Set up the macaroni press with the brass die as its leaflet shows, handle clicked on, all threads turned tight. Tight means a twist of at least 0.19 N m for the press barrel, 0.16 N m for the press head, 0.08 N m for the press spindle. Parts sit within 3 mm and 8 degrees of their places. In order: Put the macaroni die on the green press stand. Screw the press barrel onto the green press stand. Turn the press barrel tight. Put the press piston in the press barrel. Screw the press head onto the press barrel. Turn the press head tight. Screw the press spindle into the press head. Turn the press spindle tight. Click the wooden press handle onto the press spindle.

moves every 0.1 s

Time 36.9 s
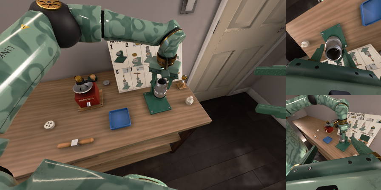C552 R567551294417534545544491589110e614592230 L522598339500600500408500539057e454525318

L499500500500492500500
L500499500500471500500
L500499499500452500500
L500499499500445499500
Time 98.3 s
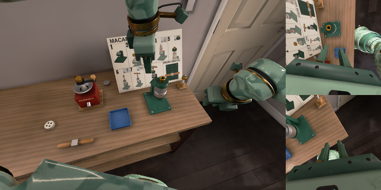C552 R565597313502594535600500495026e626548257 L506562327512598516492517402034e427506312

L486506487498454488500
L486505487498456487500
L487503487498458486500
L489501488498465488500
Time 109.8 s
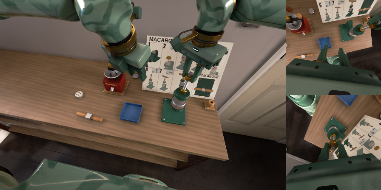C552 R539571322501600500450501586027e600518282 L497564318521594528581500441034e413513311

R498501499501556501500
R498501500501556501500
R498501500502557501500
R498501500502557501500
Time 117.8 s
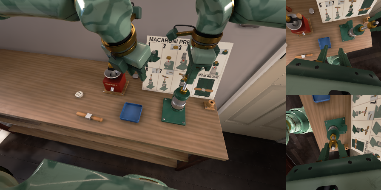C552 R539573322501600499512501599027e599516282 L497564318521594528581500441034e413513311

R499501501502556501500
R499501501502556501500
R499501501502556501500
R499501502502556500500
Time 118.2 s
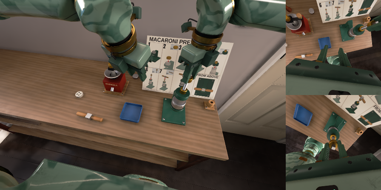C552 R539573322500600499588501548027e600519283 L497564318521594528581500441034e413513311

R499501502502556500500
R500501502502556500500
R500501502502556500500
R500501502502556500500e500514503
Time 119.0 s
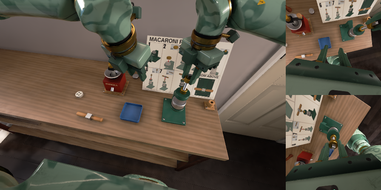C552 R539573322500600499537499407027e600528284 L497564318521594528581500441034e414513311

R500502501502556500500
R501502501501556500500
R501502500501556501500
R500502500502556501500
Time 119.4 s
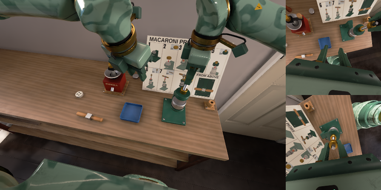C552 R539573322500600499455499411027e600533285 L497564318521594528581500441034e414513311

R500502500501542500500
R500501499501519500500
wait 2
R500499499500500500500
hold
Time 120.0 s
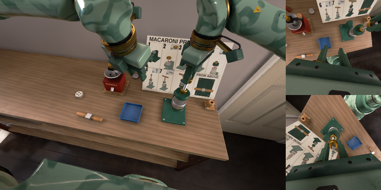C552 R539573322500600500432500427027e599536285 L497564318521594528581500441034e413513311

hold
hold
R500499499500500500511
hold
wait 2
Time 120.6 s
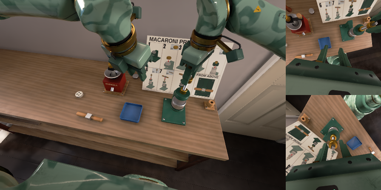C552 R539573322500600500432500427038e599536286 L497564318521594528581500441034e413513311

R500500500500497500500
R500501500500478500500
R500501499500456499500
R500500499500446499500
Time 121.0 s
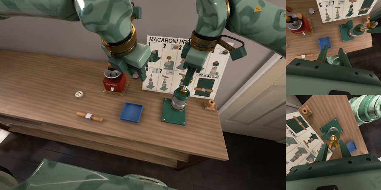C552 R539574322500600500460500408038e600534285 L497564318521594528581500441034e413513311

R500500500499444500500
R500499500499444500500
R500499500500444500500
R500499500500444500500
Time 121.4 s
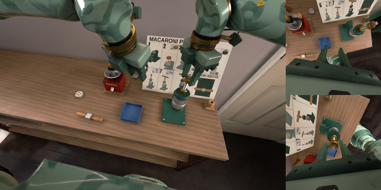C552 R539574322500600500532500405038e600528284 L497564318521594528581500441034e413513311

R500499499500444499500
R501499500500445499500
R500499500499445500500
R500499500499444500500
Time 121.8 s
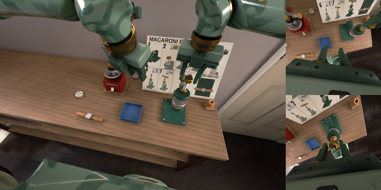C552 R539574322500600500596500471038e600523283 L497564318521594528581500441034e413513311

R500499500500444499500
R500499499500444499500
R500499499499444500500e501495498
R500499500499444500500
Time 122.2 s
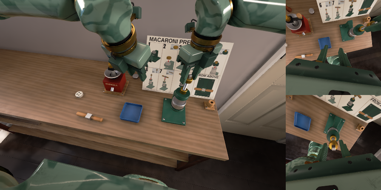C552 R539574322500600500585500552038e600519282 L497564318521594528581500441034e413513311

R500499500500444500500
R500499499500444499500
R500499499500444499500
R500500500499444499500
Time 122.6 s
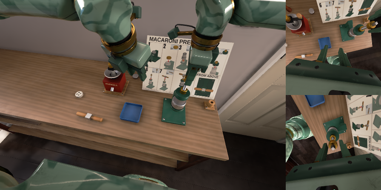C552 R539574322500600500517500599038e600515282 L497564318521594528581500441034e413512311

R500500500499444499500
R500499500499444500500
R500499499499444500500
R500499499500444499500
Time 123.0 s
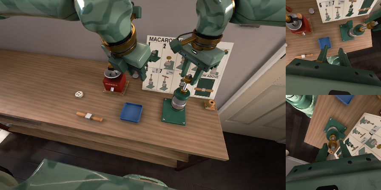C552 R539574322500600500438500578038e599513281 L497564318521594528581500441034e413512311

R500499499500444499500
R500500500499444499500
R500500500499447499500
R500499500500465499500
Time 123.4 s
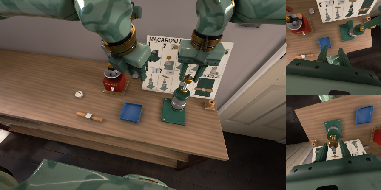C552 R539574322500600500400500507038e598510280 L497564318521594528581500441034e413512311

R500499499500487500500
hold
hold
R500500500500500500475
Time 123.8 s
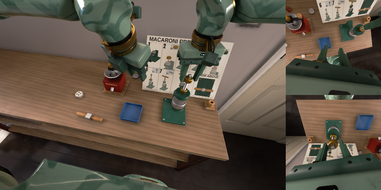C552 R539574322500600500400500495038e598510280 L497564318521594528581500441034e413512311

hold
hold
hold
R500499499500503500500
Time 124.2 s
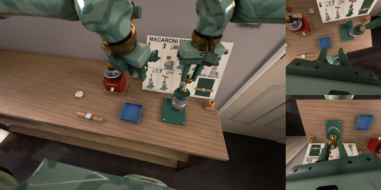C552 R539574322500600500400500495027e598510280 L497564318521594528581500441034e413512311

R500500499500521500500
R500500499500543500500
R500500499501554501500
R500500500501556501500
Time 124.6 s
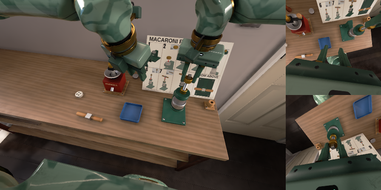C552 R539574322501600500407501537027e598511281 L497564318521594528581500441034e413512311

R499500500501556501500
R499500500501556501500e504509501
R499500500502556502500
R499500501502556502500
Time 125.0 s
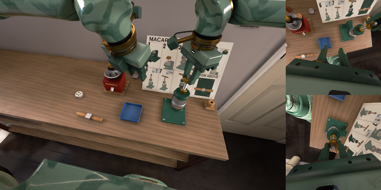C552 R539574322501600499476501597027e599514281 L497564318521594528581500441034e413512311

R499500501502556501500
R499500501502556501500
R499500502502556501500
R499501502502556501500
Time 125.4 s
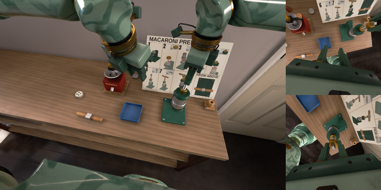C552 R539574322500600498548501588027e600517282 L497564318521594528581500441034e413513311

R499501502503555500500
R499501503502556500500
R500501503502556500500e502513502
R500501503502556500500
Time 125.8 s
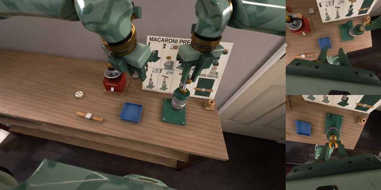C552 R539575322500600499599500512027e600522283 L497564318521594528581500441034e413513311

R500501503502556500500
R500501503502556500500
R501501503502556500500
R501501503502556500500
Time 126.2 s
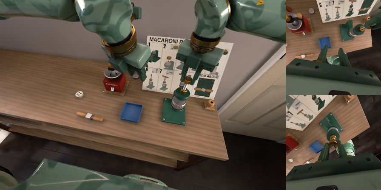C552 R539575322500600499575499434027e600526284 L497564318521594528581500441034e414513311

R501501502502556500500
R502501502502557500500
R502501502502556501500
R502501502502556501500
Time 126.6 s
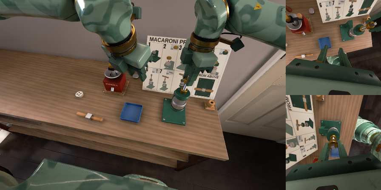C552 R539575322500600499510499401027e600531285 L497564318521594528581500441034e414513311

R502501501502556500500
R502501501501554500500e498516502
R502501500501535500500
R501501500501513500500
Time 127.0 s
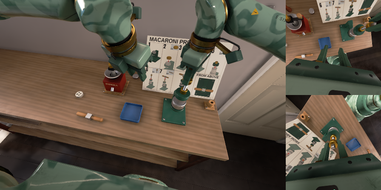C552 R539575322500600499437499423027e600536285 L497564318521594528581500441034e414513311

hold
hold
R502501500501500500511
hold
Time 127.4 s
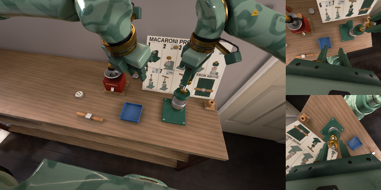C552 R539575323500600500432500426038e600537285 L497564318521594528581500441034e414513311

hold
hold
R499499499500497499500
R499500499500480499500
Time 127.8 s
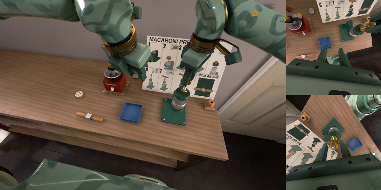C552 R539575323500600500437500423038e600536285 L497564318521594528581500441034e413513311

R499500499499460500500
R500499499499450500500
R500499500500448500500
R500499500500448500500
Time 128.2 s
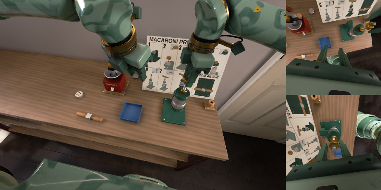C552 R539576322500600500496500400038e600532285 L497564318521594528581500441034e413513311

R500499499500448499500
R500499499500448499500
R500499500499449500500
R500499500499449500500
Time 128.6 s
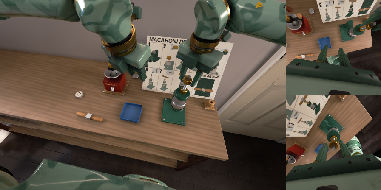C552 R539576322500600500574500433038e601527284 L497564318521594528581500441034e413513311

R500499500500448500500
R500499500500448499500
R500499499500448499500
R500499499499448500500
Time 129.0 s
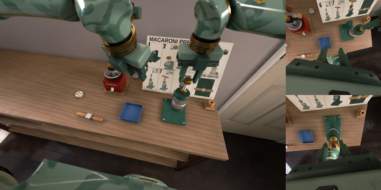C552 R539576322500600500600500506038e600522283 L497564318521594528581500441034e413513311

R500500500499448500500
R500499500500448499500
R500499499500448499500e501496498
R500499500499448500500
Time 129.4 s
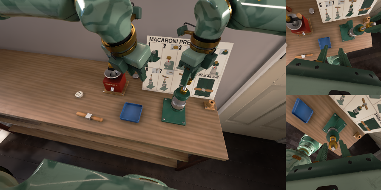C552 R539575322500600500574500568038e600519282 L497564318521594528581500441034e413513311

R500500500499449500500
R500499500500448499500
R500499499500448499500
R500499499499448499500
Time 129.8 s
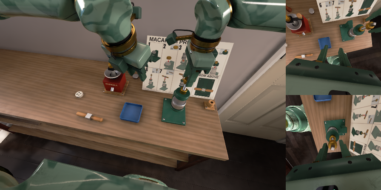C552 R539575322500600500495500600038e600516282 L497564318521594528581500441034e413513311

R500500499499448499500
R500499500500448500500
R500499500499451500500
R500499500500468500500
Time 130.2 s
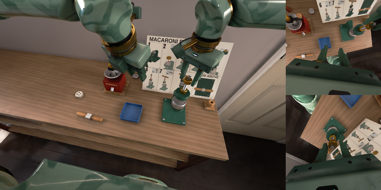C552 R539575322500600500429500571038e599513281 L497564318521594528581500441034e413513311

R500500499500488500500
R500500499
hold
R500499500500500500475
hold
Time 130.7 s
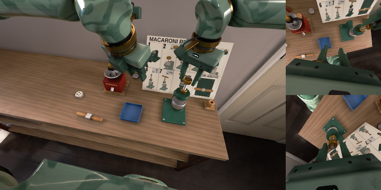C552 R539575322500600500426500567033e599513281 L497564318521594528581500441034e413513311

hold
R499500500
R499500500500503500500
R499500500501520500500
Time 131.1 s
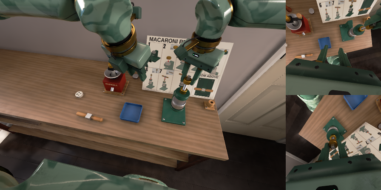C552 R539575322500600500427500568027e599513281 L497564318521594528581500441034e413513311

R499500500501540500500
R499500500501550501500
R499500500501552501500
R499500501501552501500
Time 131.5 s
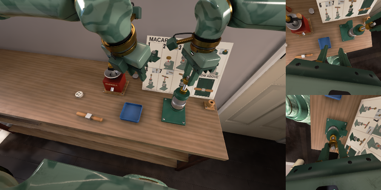C552 R539576322500600499476501597027e599515282 L497564318521594528581500441034e413513311

R498500501502553501500
R498500502502553501500
R499500502502553501500
R499500502502553501500e502512501
